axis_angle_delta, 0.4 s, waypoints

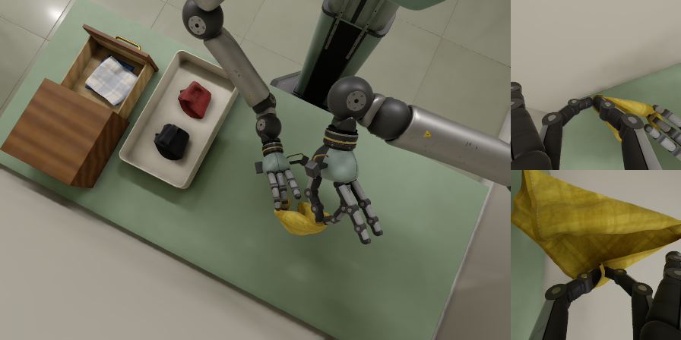R 579 57 1000, 80 59 11, -13 -1 99, 0, tips 0 0 139, 23 99 132, 0 16 145, -23 49 147. L 572 121 1199, 84 28 -46, -6 -80 -60, 0, tips 0 4 145, 23 -102 129, 0 -12 144, -23 -104 128. Base. Camera 622 -5 1783, -12 -6 -99, -46 89 0

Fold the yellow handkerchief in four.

right position: -0.7 -2.0 0.7; rotation: -0.81 0.50 0.31 5.6; thumb: 0.0 0.4 -0.2; index: 0.0 0.0 0.0; middle: 0.0 -1.5 -0.6; ring: 0.0 0.0 0.0
left position: -0.7 0.3 0.0; rotation: 0.55 0.09 -0.83 9.8; thumb: 0.0 -1.1 -0.6; middle: 0.0 1.4 -0.6; ring: 0.0 0.0 0.0
base: 0.0 0.0 0.0
